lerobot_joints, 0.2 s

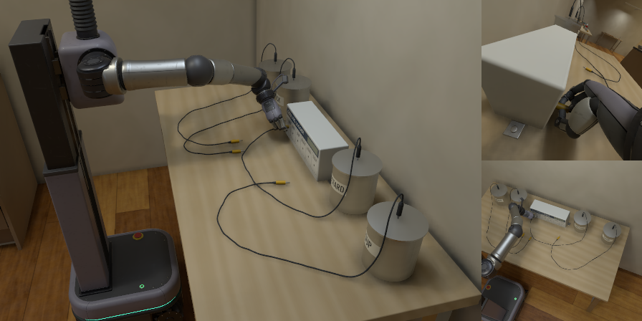R joints 94 13 58 60 69 87 -17, 638 -156 34, 46 -9 -88, -21 -98 -1, 0, tips 8 31 88, 15 47 91, 5 37 53, -9 36 47. Torso joints 768. Base. Camera 186 -1408 795, 19 81 -56, 97 -24 -2
{"j1.pos": 93.9, "j2.pos": 13.1, "j3.pos": 57.7, "j4.pos": 59.9, "j5.pos": 69.2, "j6.pos": 86.5, "j7.pos": -16.6, "grip.pos": 0, "thumb_x.pos": 8.1, "thumb_y.pos": 31.2, "thumb_z.pos": 88.2, "index_x.pos": 15.5, "index_y.pos": 47.3, "index_z.pos": 91.4, "middle_x.pos": 5.4, "middle_y.pos": 37.4, "middle_z.pos": 53.2, "ring_x.pos": -8.7, "ring_y.pos": 36.3, "ring_z.pos": 47.1, "t1.pos": 767.6, "forward.pos": 0.0, "left.pos": 0.0, "turn_left.pos": 0.0}

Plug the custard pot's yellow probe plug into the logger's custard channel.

{"j1.pos": 94.8, "j2.pos": 14.6, "j3.pos": 57.2, "j4.pos": 63.1, "j5.pos": 67.7, "j6.pos": 85.0, "j7.pos": -16.7, "grip.pos": 0, "thumb_x.pos": 18.0, "thumb_y.pos": 53.5, "thumb_z.pos": 73.0, "index_x.pos": 21.5, "index_y.pos": 23.7, "index_z.pos": 71.4, "middle_x.pos": 5.4, "middle_y.pos": 37.4, "middle_z.pos": 53.1, "ring_x.pos": -8.7, "ring_y.pos": 36.6, "ring_z.pos": 47.8, "t1.pos": 767.6, "forward.pos": 0.2, "left.pos": 0.0, "turn_left.pos": 0.0}
